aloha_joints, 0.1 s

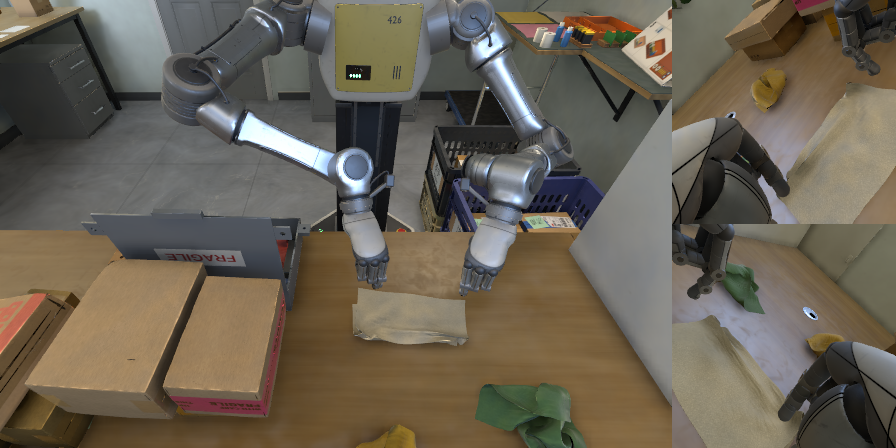R joints 79 40 -100 110 32 -58 93, 636 -16 91, 1 0 -100, 95 31 1, 21, tips 14 25 134, 17 76 135, 7 47 80, -11 43 71. L joints 32 39 -35 111 37 -75 26, 651 185 92, 0 0 -100, -90 44 0, 20, tips 14 -25 134, 17 -77 135, 7 -47 80, -11 -43 71. Torso joints 697. Base. Camera 1099 -71 682, -72 -3 -69, -3 100 -1
[0.561, 0.678, -0.608, 1.940, 0.645, -1.303, 0.451, 0.20, 0.014, -0.025, 0.134, 0.017, -0.077, 0.135, 0.007, -0.047, 0.080, -0.011, -0.043, 0.071, 1.370, 0.706, -1.745, 1.918, 0.558, -1.004, 1.624, 0.20, 0.014, 0.025, 0.134, 0.017, 0.076, 0.135, 0.007, 0.047, 0.080, -0.011, 0.043, 0.071, 0.697, 0.000, 0.000, 0.000]

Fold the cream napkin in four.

[0.572, 0.696, -0.616, 1.922, 0.721, -1.259, 0.353, 0.21, 0.015, -0.025, 0.134, 0.017, -0.077, 0.135, 0.007, -0.047, 0.079, -0.011, -0.043, 0.071, 1.370, 0.718, -1.754, 1.910, 0.554, -0.929, 1.551, 0.20, 0.015, 0.024, 0.134, 0.017, 0.077, 0.135, 0.007, 0.047, 0.080, -0.011, 0.043, 0.072, 0.697, 0.000, 0.000, 0.000]
